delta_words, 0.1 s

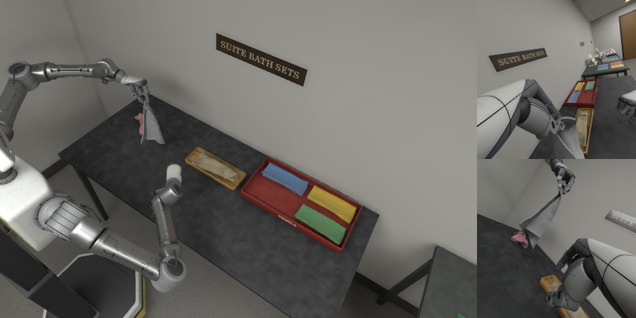R -249 1260 936, -3 86 50, -4 -50 86, 27, tips 14 21 134, 16 81 136, 7 47 80, -11 43 71. L -396 1019 1193, 36 88 -30, -93 35 -11, 0, tips 17 -40 135, 18 -57 136, 7 -48 68, -11 -46 60. Base. Camera 1433, 4 77 64, 100 -6 0

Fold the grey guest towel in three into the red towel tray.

R right 0t500500500i500500500m500499500r500500500 L right 0t503475490i505523489m500500501r500500500 B500500500
